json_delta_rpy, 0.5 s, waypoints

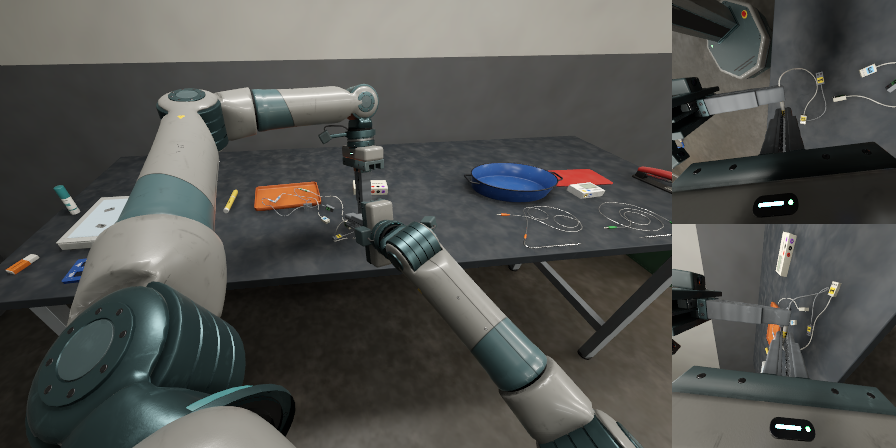R 511 475 964, 29 87 -41, -16 -37 -91, 7. L 551 470 968, -13 -28 -95, 30 90 -30, 5. Camera 111 70 1390, 52 60 -61, 76 -65 0

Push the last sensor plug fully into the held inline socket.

{"right": {"position": {"x": 9.0, "y": -4.4, "z": -1.6}, "rotation": {"roll": -0.5, "pitch": -0.6, "yaw": -1.2}, "grip": 0.00}, "left": {"position": {"x": 11.3, "y": -5.3, "z": 0.5}, "rotation": {"roll": -0.3, "pitch": -1.0, "yaw": -0.5}, "grip": 0.00}}
